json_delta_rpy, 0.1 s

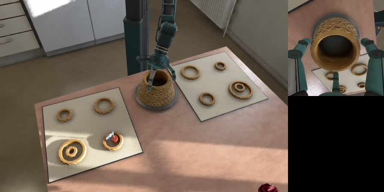R 151 -506 129, 0 0 -100, 25 97 0, 146, tips 0 -82 153, 70 41 153, -70 40 153. Base. Camera 310 -1276 948, -18 60 -78, 96 29 0

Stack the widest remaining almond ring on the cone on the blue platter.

{"arm": {"position": {"x": 0.0, "y": 0.0, "z": 2.0}, "thumb": {"thumb_x": 0.0, "thumb_y": 1.2, "thumb_z": 0.0}}}
